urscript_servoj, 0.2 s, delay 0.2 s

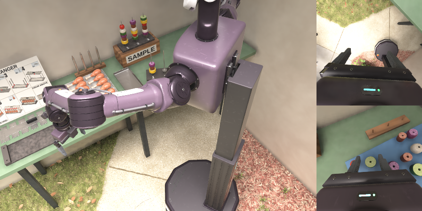R joints 56 76 -118 74 0 -29 -42, 414 -668 68, 46 -54 -70, -77 -64 0, 54. L joints -39 122 17 100 -59 20 121, 452 429 293, 0 0 -100, 0 -100 0, 110. Torso joints 947. Base. Camera -237 761 1245, 37 -54 -76, -86 -50 -7
servoj([0.9734, 1.3209, -2.0608, 1.2839, 0.0069, -0.5138, -0.7324]) # right
rq_move(130) # right
servoj([-0.6855, 2.1323, 0.2957, 1.7382, -1.0373, 0.3445, 2.1086]) # left
rq_move(0) # left
set_torso([0.947])
set_base([0.000, 0.000, 0.0000])

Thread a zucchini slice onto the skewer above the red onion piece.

servoj([0.9652, 1.3089, -2.0612, 1.2713, 0.0106, -0.5129, -0.7256]) # right
